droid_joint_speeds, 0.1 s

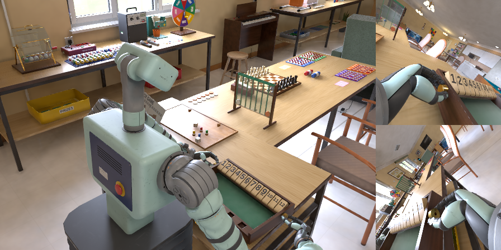R joints 12 28 9 60 131 -76 27, 478 -313 44, 11 99 -1, 93 -11 -34, 11, tips 13 23 104, 14 54 106, 6 38 53. L joints 57 42 -100 62 41 50 89, 521 108 45, -10 -97 -22, -99 10 -1, 15, tips 13 -24 104, 20 -52 105, 5 -52 106. Torso joints 303. Base. Camera -421 -702 973, 59 63 -50, 73 -68 1

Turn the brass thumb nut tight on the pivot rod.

[0.00, 0.00, 0.00, 0.00, 0.00, 0.00, 0.00, 0.81, -0.010, -0.071, 0.010, 0.005, 0.067, 0.011, 0.000, 0.000, 0.011, 0.00, 0.00, 0.00, 0.00, 0.00, 0.00, 0.00, 1.00, 0.000, 0.000, 0.000, 0.000, 0.000, 0.000, 0.000, 0.000, 0.000, 0.000, 0.000, 0.000, 0.00]
